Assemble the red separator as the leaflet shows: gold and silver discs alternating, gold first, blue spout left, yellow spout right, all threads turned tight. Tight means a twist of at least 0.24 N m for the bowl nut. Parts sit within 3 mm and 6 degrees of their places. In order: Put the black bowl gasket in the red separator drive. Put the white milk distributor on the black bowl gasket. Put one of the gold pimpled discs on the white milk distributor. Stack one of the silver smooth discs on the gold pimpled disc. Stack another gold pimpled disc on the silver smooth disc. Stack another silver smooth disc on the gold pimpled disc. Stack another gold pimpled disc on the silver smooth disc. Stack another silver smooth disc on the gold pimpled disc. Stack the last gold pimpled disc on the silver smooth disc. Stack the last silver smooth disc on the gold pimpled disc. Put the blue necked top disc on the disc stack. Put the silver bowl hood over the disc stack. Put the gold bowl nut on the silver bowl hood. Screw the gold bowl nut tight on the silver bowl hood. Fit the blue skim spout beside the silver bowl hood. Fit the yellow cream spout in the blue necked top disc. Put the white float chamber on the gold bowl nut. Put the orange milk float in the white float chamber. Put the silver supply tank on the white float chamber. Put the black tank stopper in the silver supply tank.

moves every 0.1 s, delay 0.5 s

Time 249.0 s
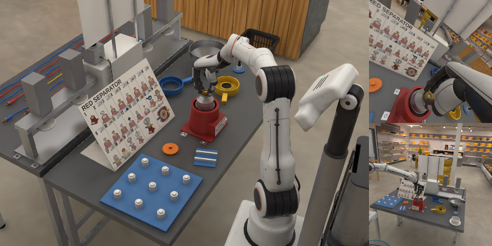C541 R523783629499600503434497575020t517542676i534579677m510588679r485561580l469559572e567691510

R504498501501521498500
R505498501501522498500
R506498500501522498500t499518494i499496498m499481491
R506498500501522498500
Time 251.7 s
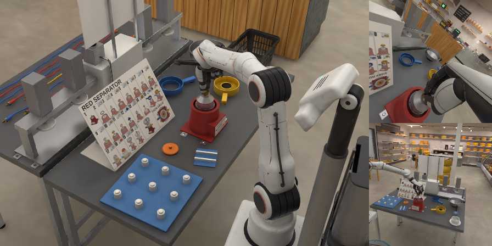C541 R523781629501600504512496599007t524550675i533574676m509584678r485561580l469559573e561689503

R501499499500498500500t500502500
R501501499499490498500
R501502498498483498500
R501503498499480500500
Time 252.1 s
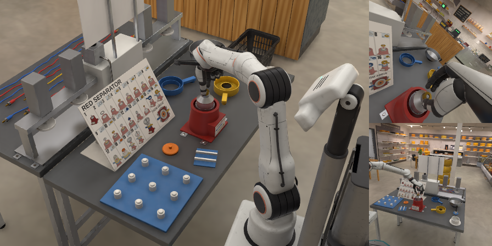C541 R522781629501600504512496599034t521539676i534593678m509594678r487557592l469555583e561689503

R502502498500479501500
R502501498500479501500
R501500498500479501500
R501499499499480501500
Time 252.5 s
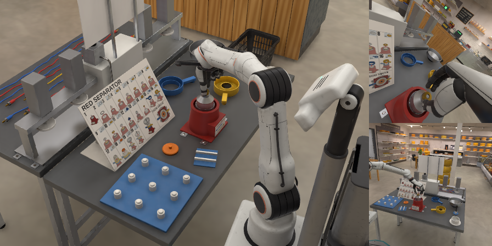C541 R523782629503600504505496600034t521538677i534594678m509594678r486557594l470555585e561689503

R501499499499480502500
R500499499500480502500
R500499499500479502500
R500499499499477501500
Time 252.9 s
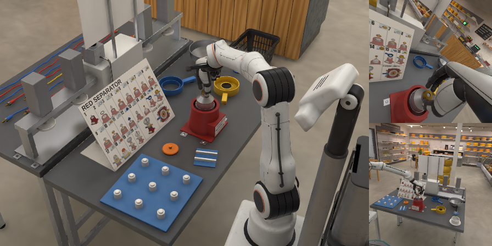C541 R523783629503600504474497597034t521539677i534594678m509594678r486557594l470555585e564689502

R500499499499475501500
R501499499499473502500
R501499499499469502500
R501500499499464501500
